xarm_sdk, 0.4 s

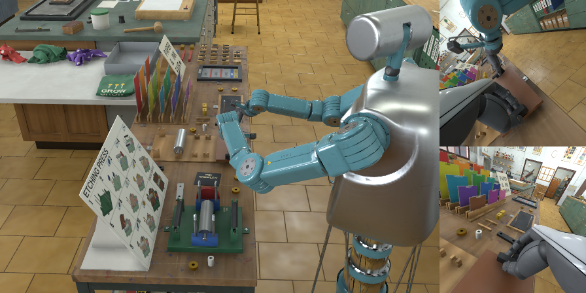R 659 -219 40, 36 22 -91, 51 -86 0, 8, tips 15 34 124, 21 57 125, 4 57 124. L 554 -34 40, 0 0 -100, -50 86 0, 7, tips 15 -34 124, 24 -57 125, 6 -57 125. Base. Camera -146 1170 949, 45 -72 -53, -85 -53 0
right.set_servo_cartesian([658.5, -219.0, 39.7, -179.9, -25.1, 30.4])
right.set_gripper_position(69)
right.move_thumb(15.0, 34.3, 124.0)
right.move_index(20.8, 56.9, 124.8)
right.move_middle(4.0, 57.5, 124.2)
left.set_servo_cartesian([553.6, -33.6, 40.0, -180.0, 0.1, -149.8])
left.set_gripper_position(66)
left.move_thumb(15.0, -34.4, 124.0)
left.move_index(24.2, -56.9, 125.3)
left.move_middle(6.3, -57.0, 125.4)
base.move(0.0, 0.0, 0.0)

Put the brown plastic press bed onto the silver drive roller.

right.set_servo_cartesian([660.5, -197.2, 114.1, -179.9, -25.1, 34.2])
right.set_gripper_position(0)
right.move_thumb(17.3, 53.7, 117.0)
right.move_index(20.2, 45.4, 120.3)
right.move_middle(4.2, 53.1, 122.6)
left.set_servo_cartesian([543.1, -19.3, 114.2, -179.9, 0.1, -145.7])
left.set_gripper_position(0)
left.move_thumb(17.1, -54.4, 116.2)
left.move_index(22.0, -46.7, 121.3)
left.move_middle(5.2, -47.7, 121.0)
base.move(0.1, -0.1, 0.0)
